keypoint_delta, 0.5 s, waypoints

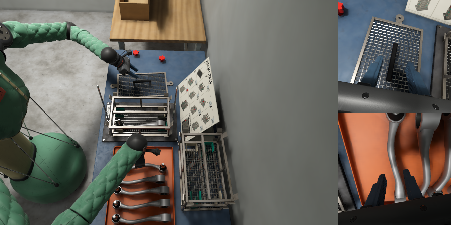R -84 1124 415, 0 100 -1, 19 -1 -98, 33. L -140 1101 964, 66 75 7, 10 0 -99, 45. Base. Camera 1221, 5 85 53, 100 -5 0

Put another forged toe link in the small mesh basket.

R500562500500500500500501500 L500500500500500500500500500 B500500500
